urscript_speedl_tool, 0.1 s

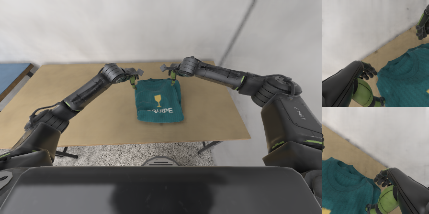R 64 464 502, -14 98 11, -9 -13 99, 61, tips 14 9 125, 21 85 125, 4 85 125, -13 85 122, -27 87 109. L -151 470 474, 13 98 13, 1 13 -99, 61, tips 15 -9 125, 21 -85 126, 4 -85 126, -13 -85 122, -28 -87 109. Base. Head 0 57. Camera 627, 0 84 54, 100 0 0

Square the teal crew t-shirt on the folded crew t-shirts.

speedl(in_tool([-0.002, 0.056, 0.037, 0.21, 0.05, 0.07]), a=5) # right
rq_move(92) # right
set_thumb([0.000, 0.000, 0.000]) # right
set_index([0.000, 0.000, 0.000]) # right
set_middle([0.000, 0.000, 0.000]) # right
set_ring([0.000, 0.000, 0.000]) # right
set_little([0.000, 0.000, 0.000]) # right
speedl(in_tool([-0.015, -0.053, 0.037, -0.20, 0.04, -0.07]), a=5) # left
rq_move(92) # left
set_thumb([0.000, 0.000, 0.000]) # left
set_index([0.000, 0.000, 0.000]) # left
set_middle([0.000, 0.000, 0.000]) # left
set_ring([0.000, 0.000, 0.000]) # left
set_little([0.000, 0.000, 0.000]) # left
set_base([0.000, 0.000, 0.00])
set_head([0.00, 0.00])
